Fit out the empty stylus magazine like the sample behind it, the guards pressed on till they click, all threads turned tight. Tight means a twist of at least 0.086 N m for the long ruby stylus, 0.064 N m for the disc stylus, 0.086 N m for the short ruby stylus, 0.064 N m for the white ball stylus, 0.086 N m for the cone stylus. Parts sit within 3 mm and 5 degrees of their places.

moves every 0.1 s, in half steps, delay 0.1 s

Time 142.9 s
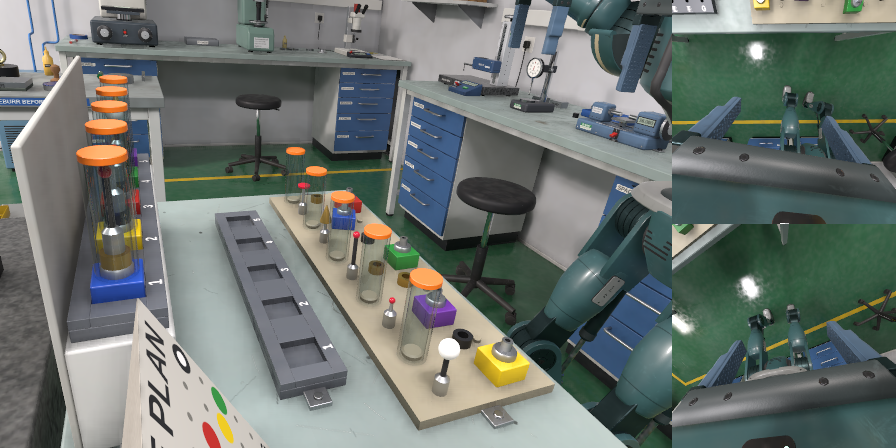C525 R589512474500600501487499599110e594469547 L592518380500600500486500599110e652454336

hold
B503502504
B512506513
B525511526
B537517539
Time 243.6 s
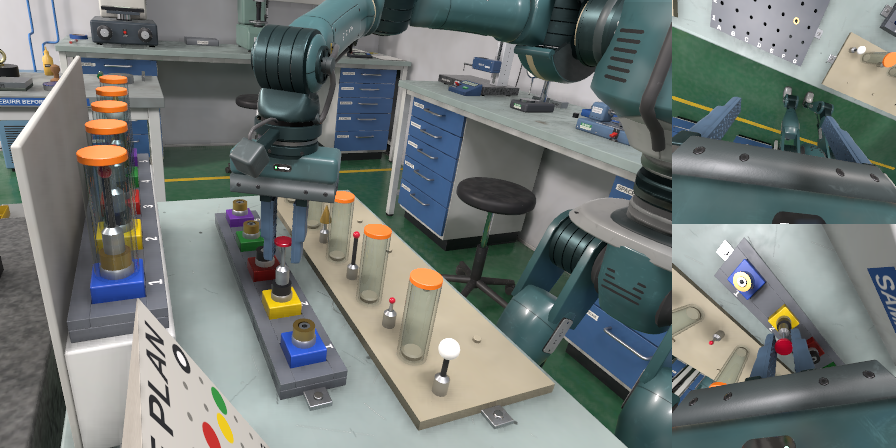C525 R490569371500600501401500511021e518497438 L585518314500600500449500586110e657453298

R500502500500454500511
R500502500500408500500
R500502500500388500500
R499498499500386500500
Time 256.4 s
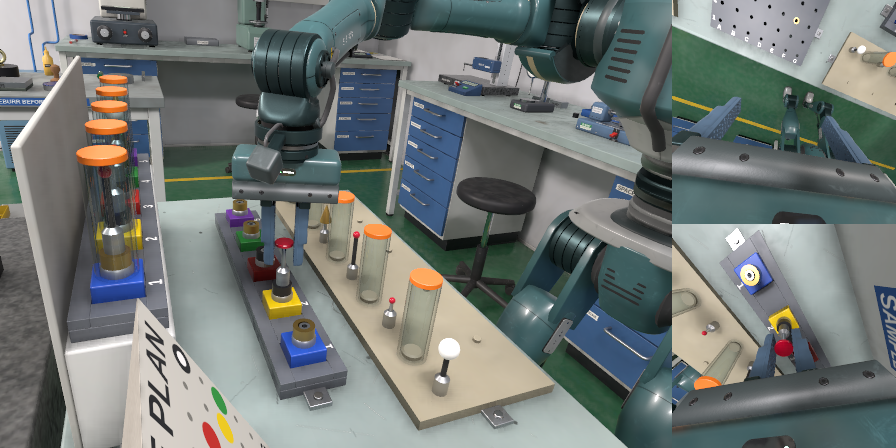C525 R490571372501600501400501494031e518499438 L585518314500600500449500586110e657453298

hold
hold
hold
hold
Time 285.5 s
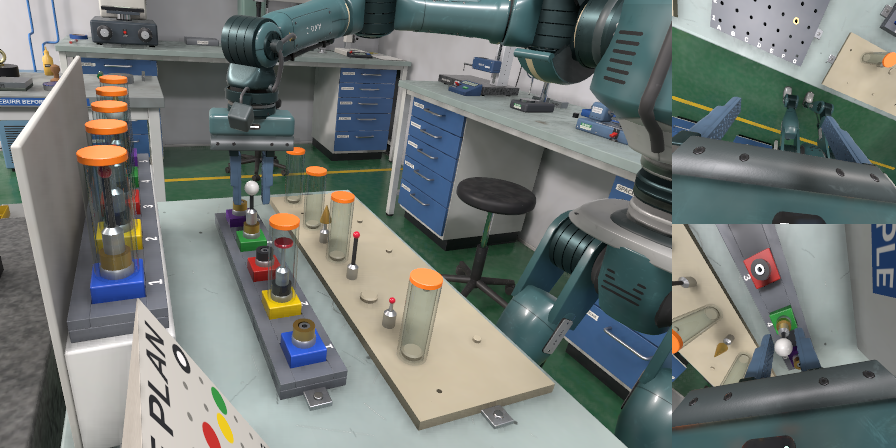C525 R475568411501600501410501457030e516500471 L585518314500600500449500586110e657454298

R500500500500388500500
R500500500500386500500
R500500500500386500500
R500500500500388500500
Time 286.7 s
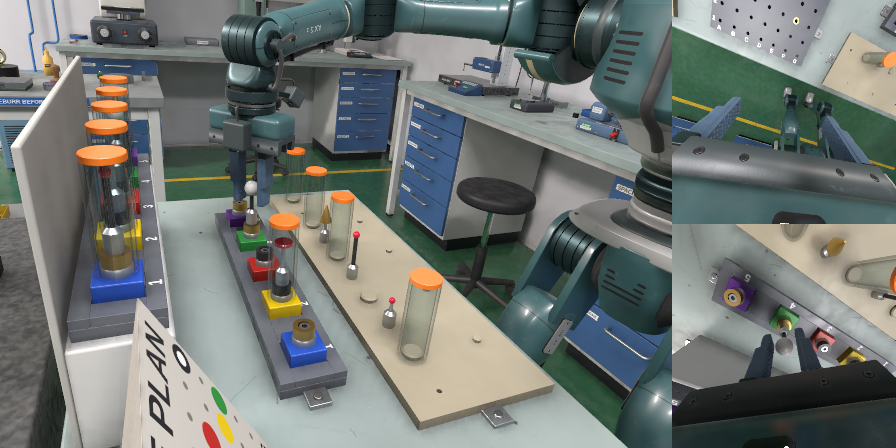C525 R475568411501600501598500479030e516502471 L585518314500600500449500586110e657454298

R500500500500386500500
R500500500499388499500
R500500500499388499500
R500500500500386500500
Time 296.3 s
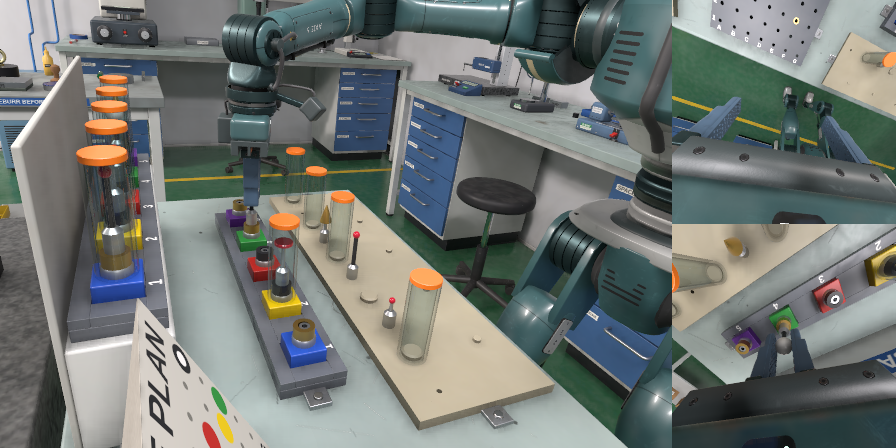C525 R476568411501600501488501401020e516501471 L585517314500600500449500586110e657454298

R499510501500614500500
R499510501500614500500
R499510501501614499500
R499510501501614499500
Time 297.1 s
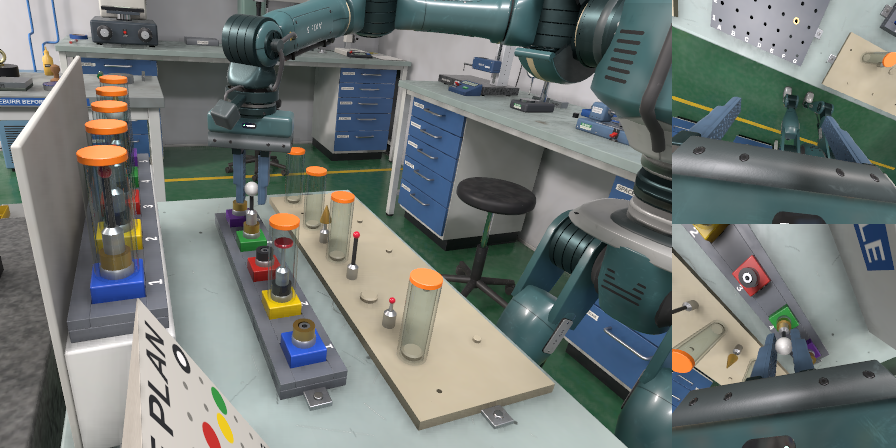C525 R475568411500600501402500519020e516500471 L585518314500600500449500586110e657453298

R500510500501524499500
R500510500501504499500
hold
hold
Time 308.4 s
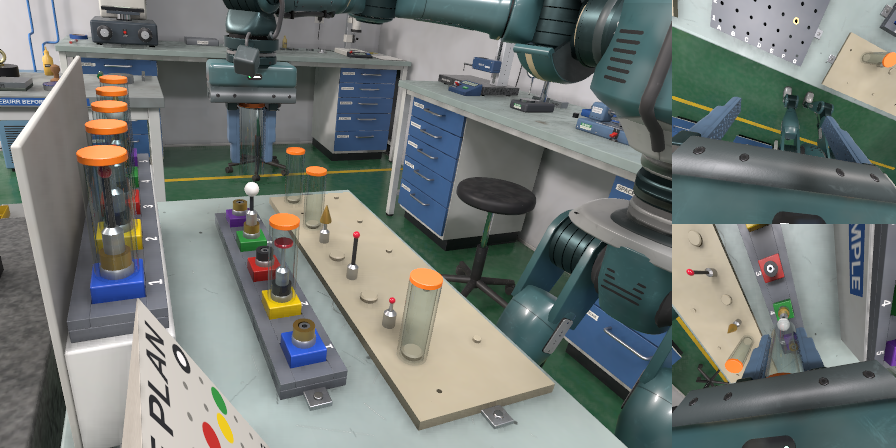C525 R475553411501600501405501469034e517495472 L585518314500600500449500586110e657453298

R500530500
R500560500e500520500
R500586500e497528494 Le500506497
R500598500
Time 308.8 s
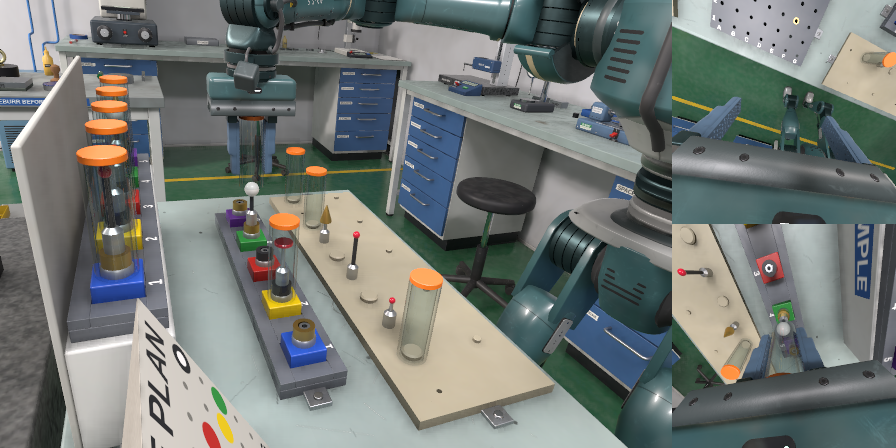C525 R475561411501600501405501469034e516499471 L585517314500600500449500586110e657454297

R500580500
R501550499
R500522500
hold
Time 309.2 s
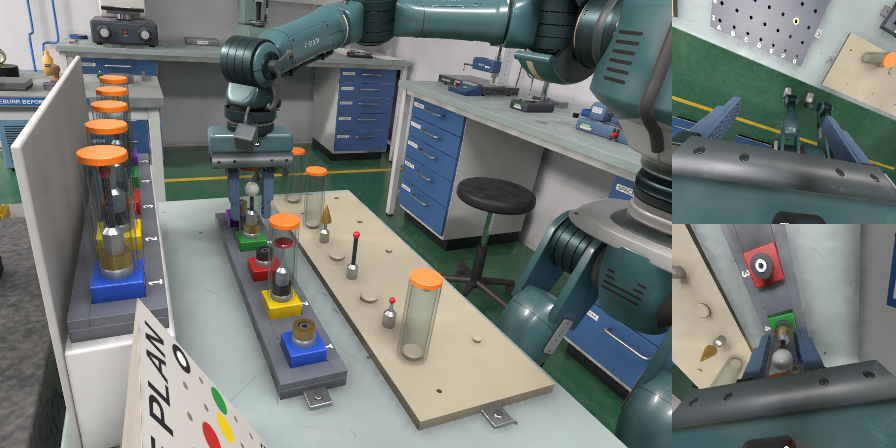C525 R475576411501600501405502469034e516504470 L585518314500600500449500586110e657454297

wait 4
R500498500
hold
hold
hold
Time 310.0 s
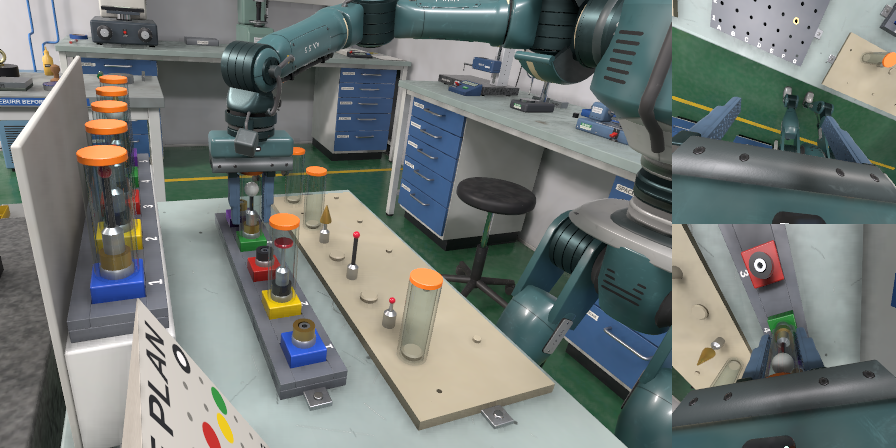C525 R475576411501600501405501469034e516504470 L585518314500600500449500586110e657454297

R500508500
R500518500
R500524500
R500534500
R500542500
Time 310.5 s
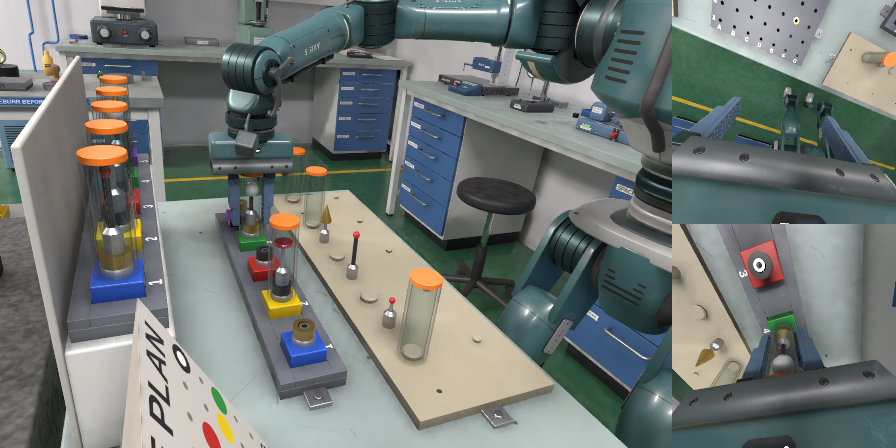C525 R475577411501600501405501469034e516505469 L585517314500600500449500586110e657454297

R500544500500498497506
R500544500
hold
R500544500501500499500
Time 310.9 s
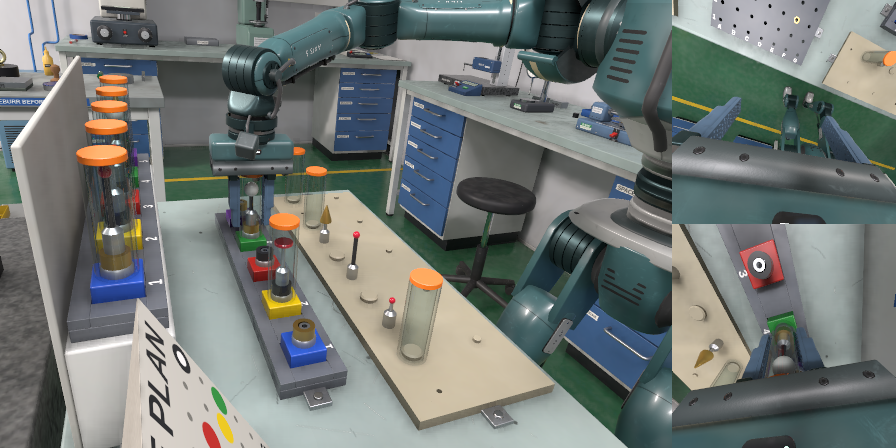C525 R475577411500600500405501469034e516505469 L586517314500600500449500586110e657454297

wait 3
R500528500
R500514500
R500500500
R500488500
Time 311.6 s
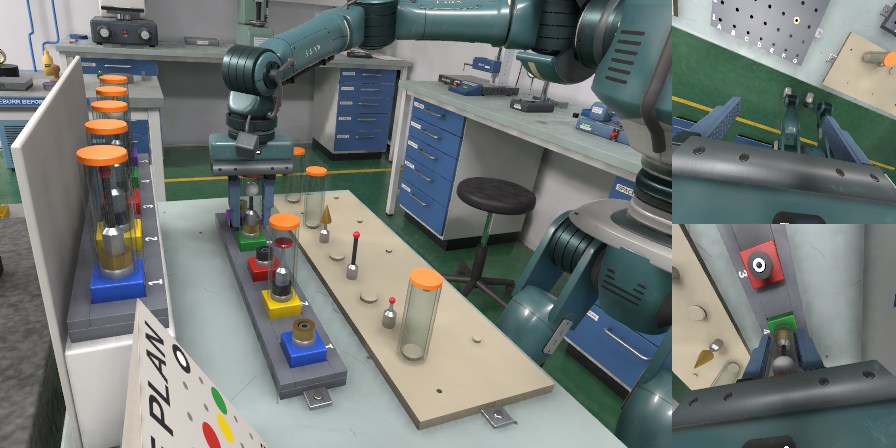C525 R475577411501600501405501469034e516505470 L585518314500600500449500586110e657454297

R500486500
hold
R500496500
hold
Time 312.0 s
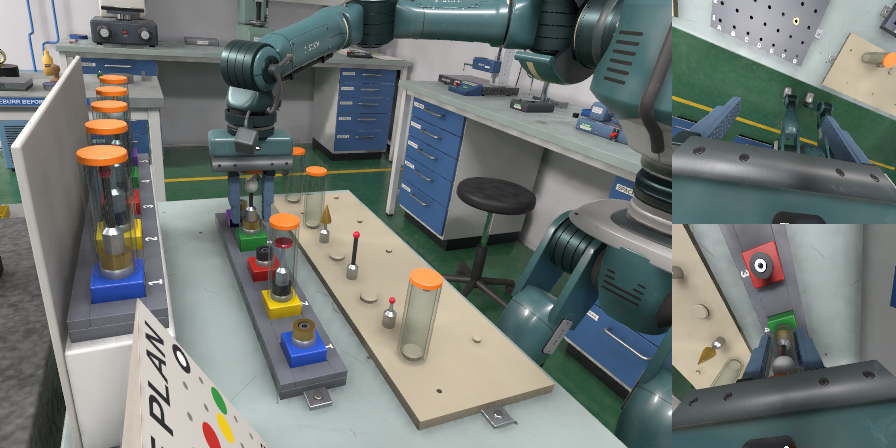C525 R475576411501600501405502469034e516504470 L585517314500600500449500586110e657454297

hold
R500504500
R500510500
hold
R500502500500500500512
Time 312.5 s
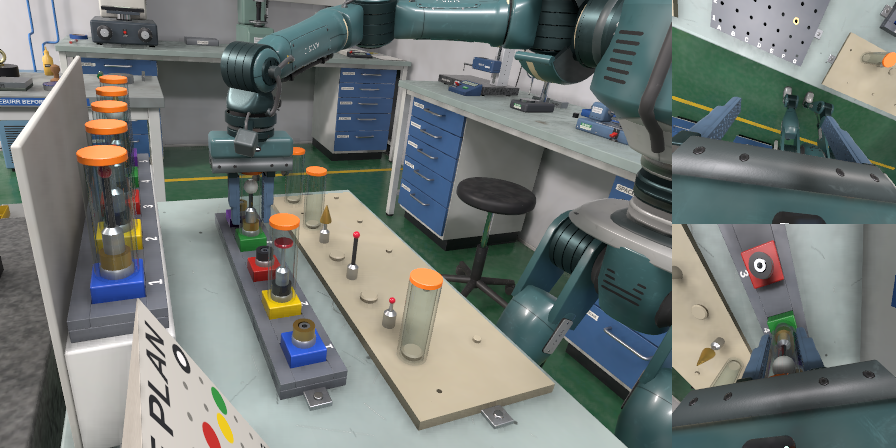C525 R475577411501600501405502469034e516505470 L585517314500600500449500586110e657454297

hold
hold
hold
hold
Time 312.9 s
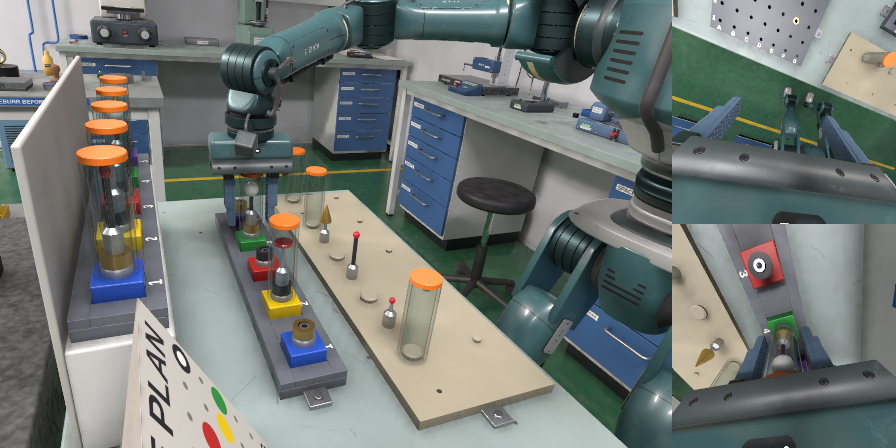C525 R475577411501600501405501469046e516505470 L585518314500600500449500586110e657454297

hold
hold
hold
R500502500
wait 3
R500476500
R500450500
R500420500
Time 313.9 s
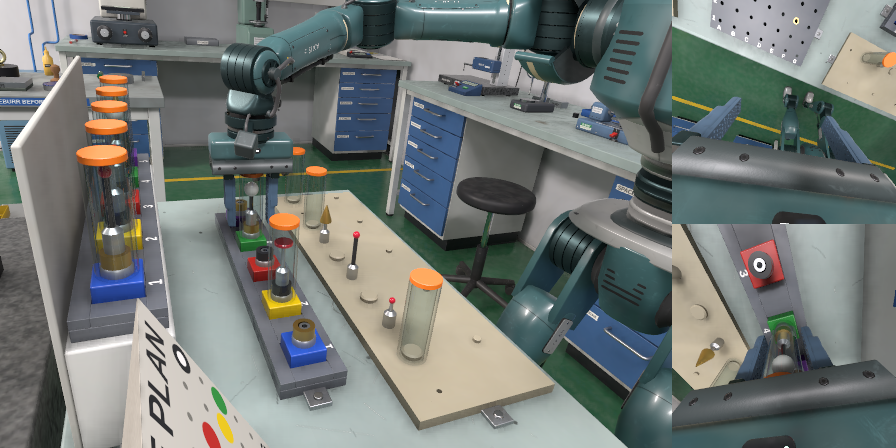C525 R475574411501600501405501469046e516503471 L585518314500600500449500586110e657454297

R501404499
R501398499500498500500
R504408499500492500490
R511436494500472500500e503470503
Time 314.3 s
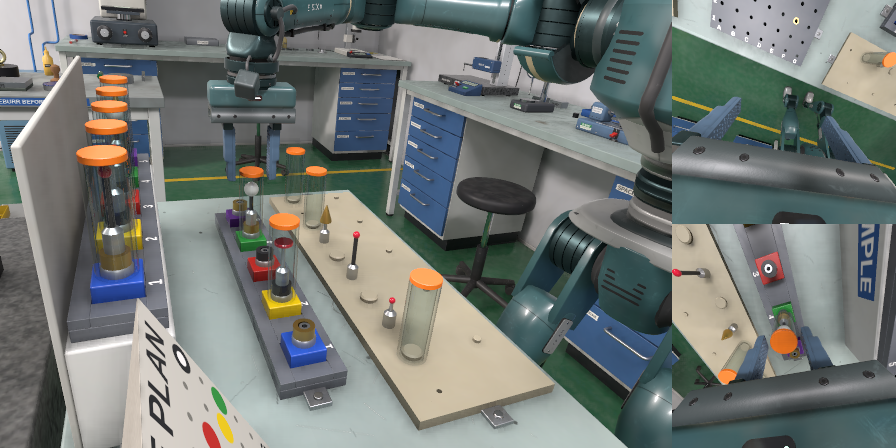C525 R475554411501600501405501468046e517495472 L585518314500600500449500586110e657454297

R523466492500452500500e501476501
R536496485500426500500e501492504
R544518482500408500500
R550528479500400500500
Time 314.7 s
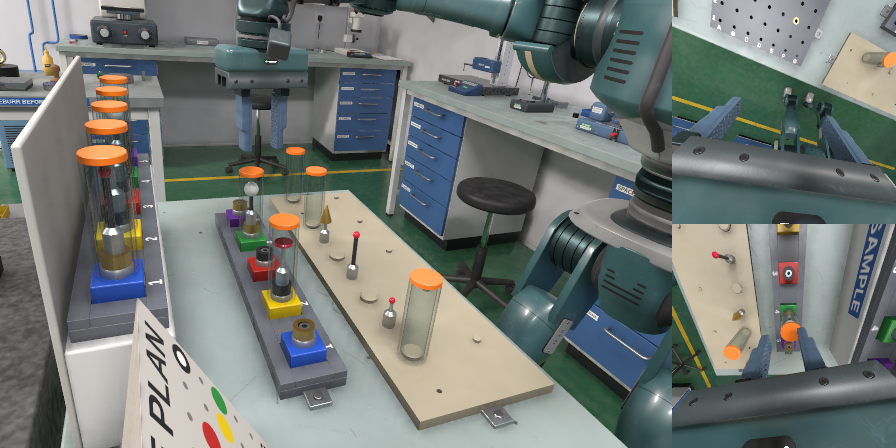C525 R481549408501600501427501431036e517493473 L585518314500600500449500586110e657454297

R550530479500396500500
R550530479500394500500
R551530478499394499500
R551530478499396499500
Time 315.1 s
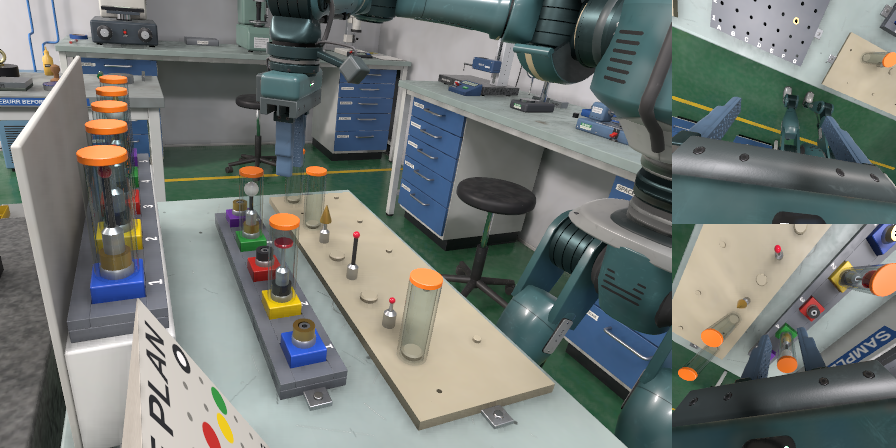C525 R492555404500600501495501400036e517496473 L585518314500600500449500586110e657454297

R550528479500396500500
R550528479500396500500e499506493
R551528481500394500500e497506486
R551528481500396500500e497508486
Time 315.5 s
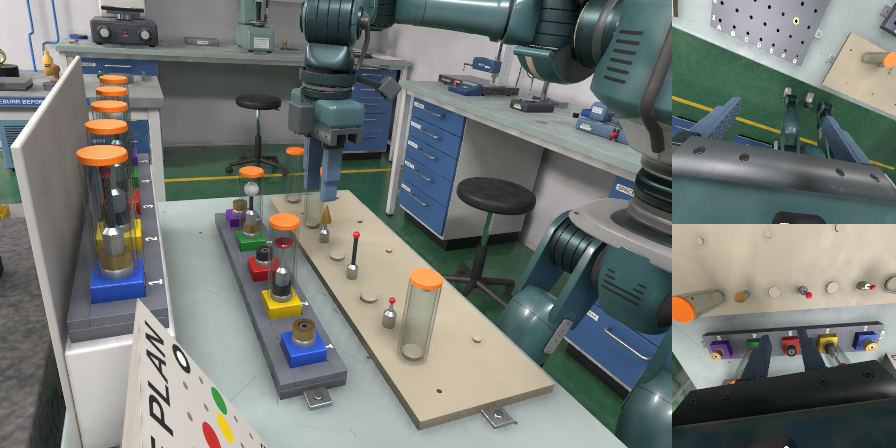C525 R503561400501600501566501425036e517498471 L585518314500600500449500586110e657454297

R548528481499400499500
R540524484499416499500
R530518488500436500500
R517510492500464500500
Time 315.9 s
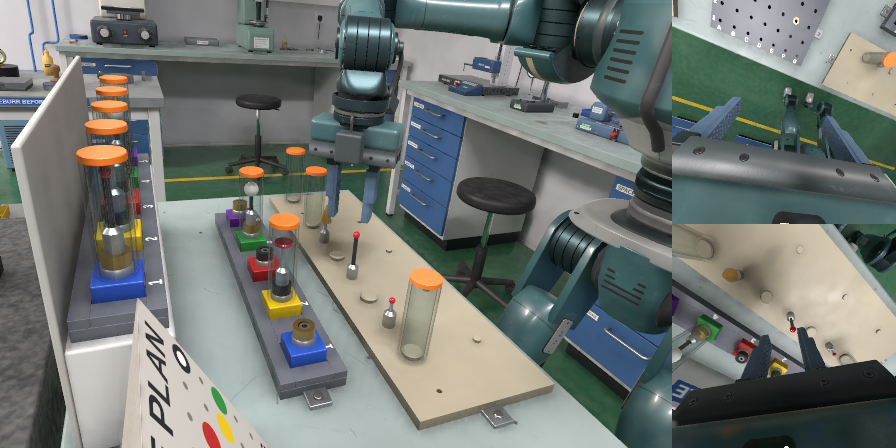C525 R512566396501600501598500483036e516500469 L585518314500600500449500586110e657454297

hold
hold
hold
R500520500
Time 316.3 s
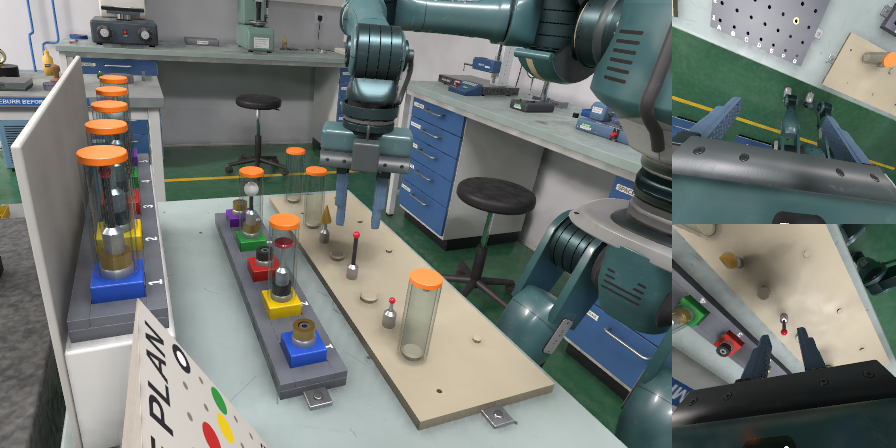C525 R513567395501600501600499493036e516500468 L585518314500600500449500586110e657454297

R500544500500500500500
R500568500
R500576500
R500568500
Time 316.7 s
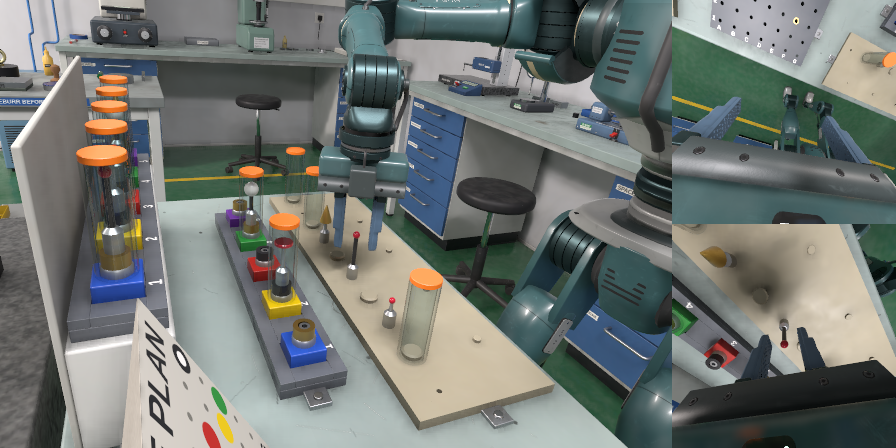C525 R513580395501600501600499493036e516506467 L585518314500600500449500586110e657454297

R500548500500500500475
R500526500
R500512500
R500504500
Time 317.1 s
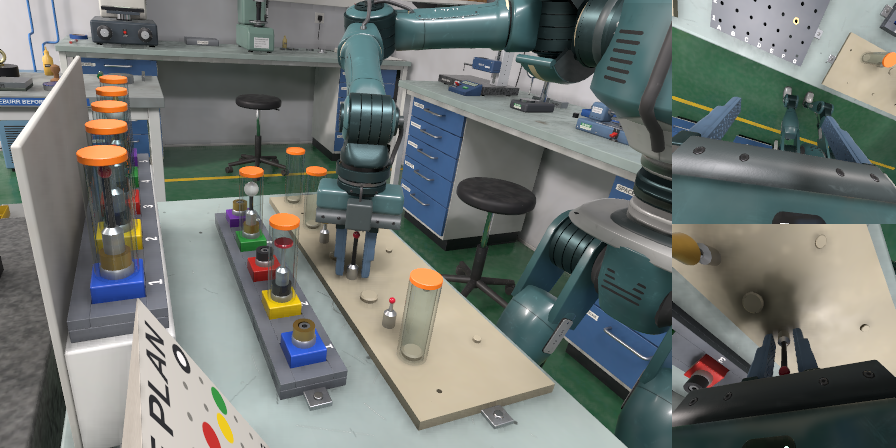C525 R513587395501600502600499493017e516510466 L585518314500600500449500586110e657454297

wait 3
R500502500500500500496
hold
hold
R500474500500498500500
R499450496500492500500e497472503
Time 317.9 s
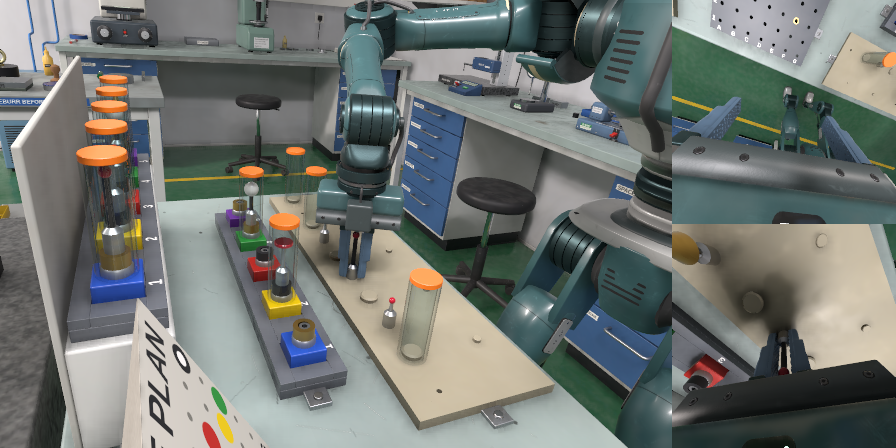C525 R513587395501600502600499493015e516509466 L585518314500600500449500586110e657454297

R492442480500468500500e496466490
R489454463500442500500
R482470447500416500500
R478484437500398500500
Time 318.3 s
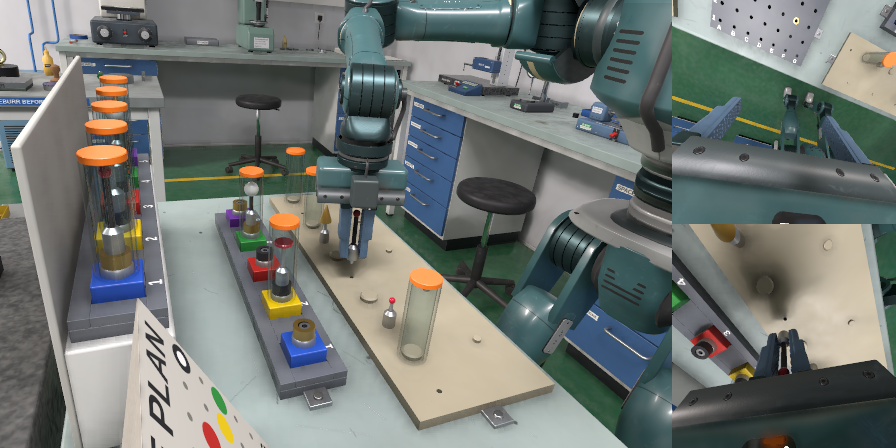C525 R511576390500600501597499523015e516504460 L585517314500600500449500586110e657454297

R477492433500390500500
R477492433500388500500
R478492435499388499500
R477492436497388500500
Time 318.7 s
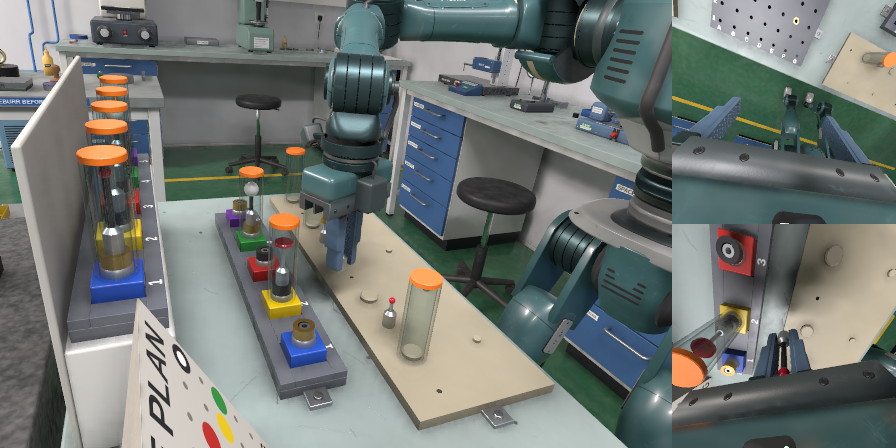C525 R507574376501600502551498586015e517504446 L585518314500600500449500586110e657454297

R477492433499386501500
R477492433499388501500
R477494433500388500500
R478494437500392500500
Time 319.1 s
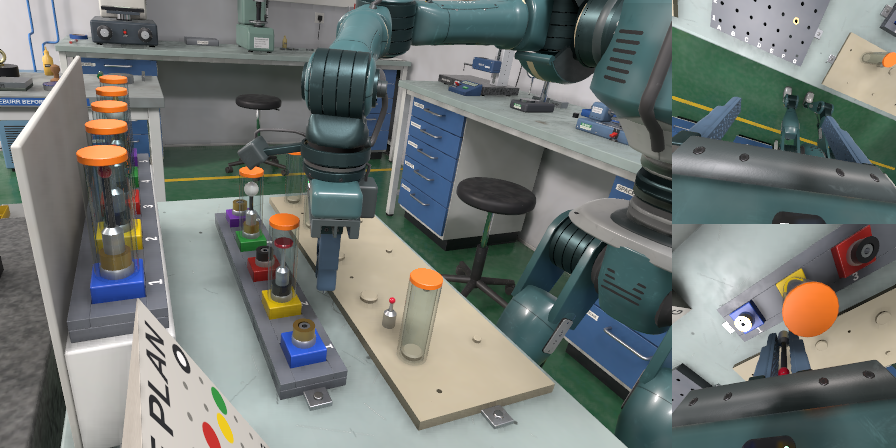C525 R502572362501600501472499596015e521505430 L585518314500600500449500586110e657454297

R481496446499406501500
R485498459499428501500
R492500477499460501500
hold
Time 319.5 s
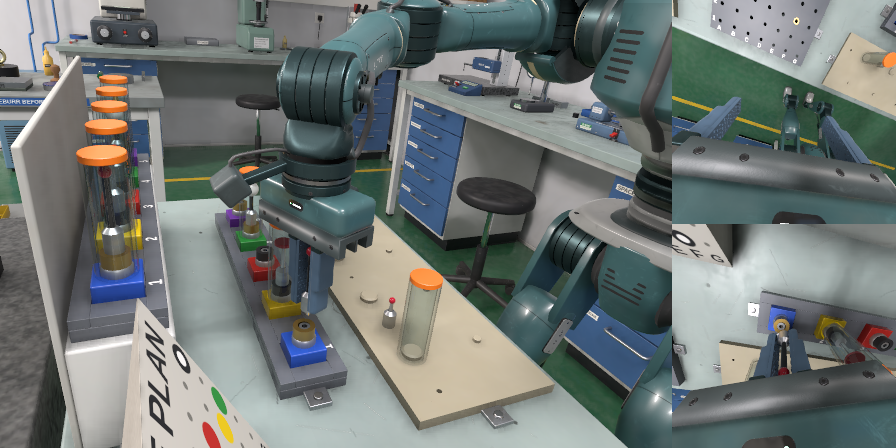C525 R498571352501600502422500563015e527506419 L585518314500600500449500586110e657454297

hold
R499498501500500500500
hold
hold
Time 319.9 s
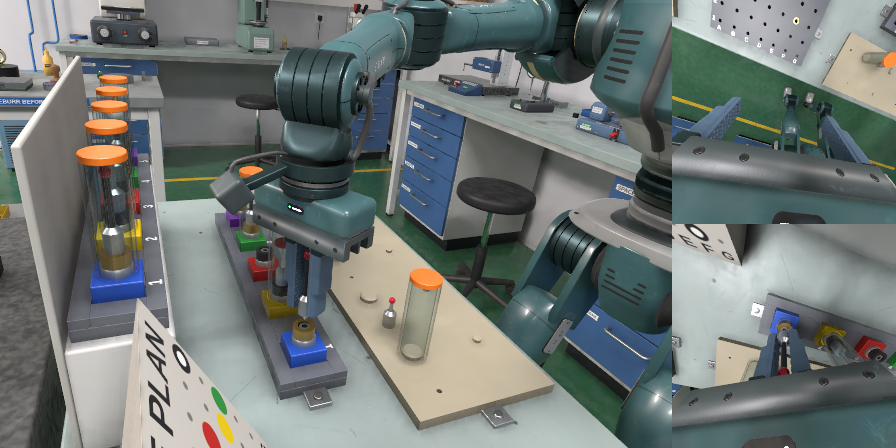C525 R498571351500600501421500561015e527506419 L585518314500600500449500586110e657454297

R501506501
R501512501
R500514503
R500512500
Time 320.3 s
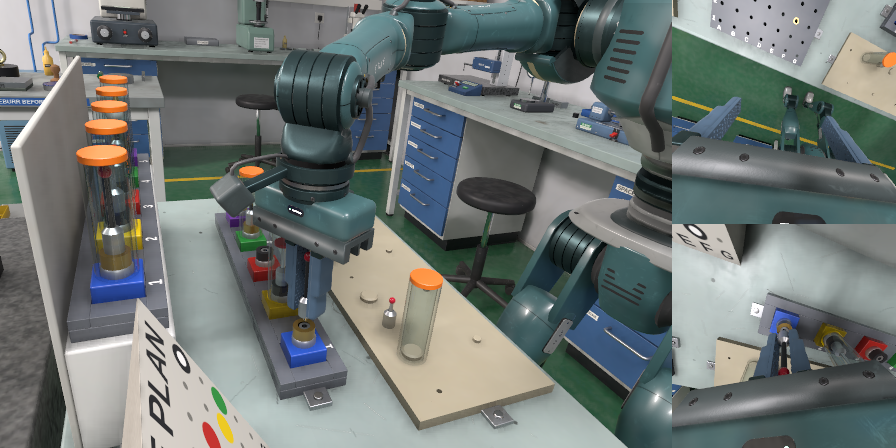C525 R498573352500600501421500561015e527507419 L585518314500600500449500586110e657454297

R500512500
R500512500
R500508500
hold
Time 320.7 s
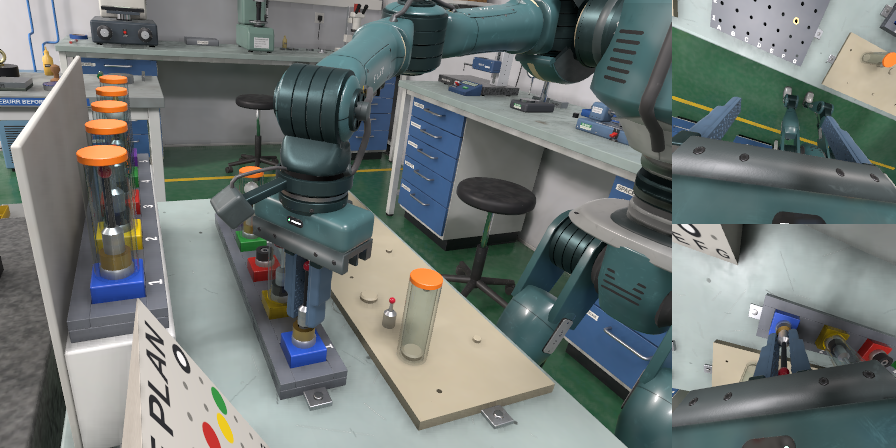C525 R498575352500600501421500561015e527508419 L585518314500600500449500586110e657454297

hold
R500504500500544500500
R500504500501590499500
R500504500501610499500
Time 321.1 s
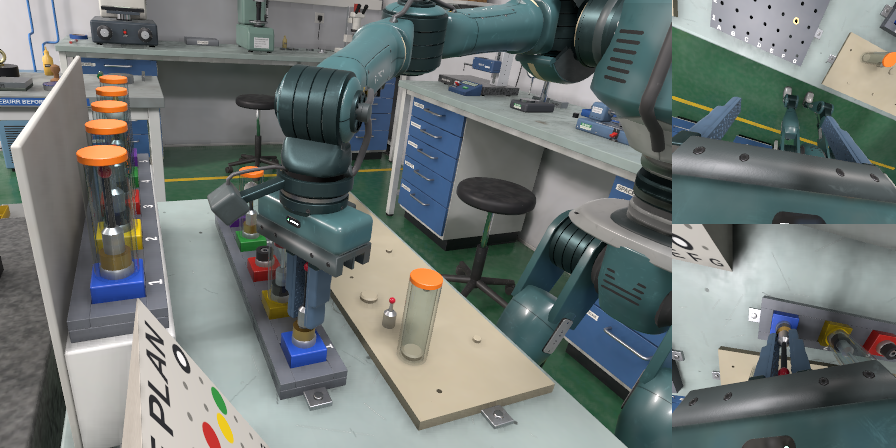C525 R498575352500600501443499582015e527508419 L585518314500600500449500586110e657454297

R500504500500614500500
R500504500500614500500
R500504500500614500500
R500504500500612500500
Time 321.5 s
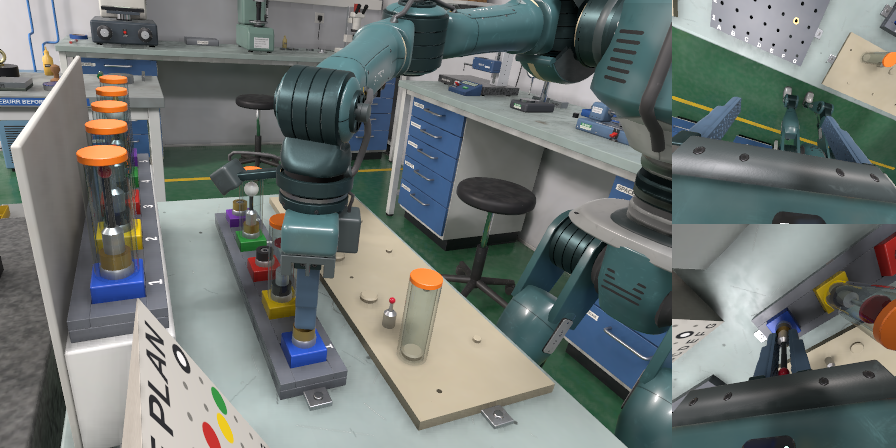C525 R498575351500600501521499598015e527508419 L585518314500600500449500586110e657454297

R500504500500614500500
R500504500500614500500
R500504500500614500500
R500504500500612500500
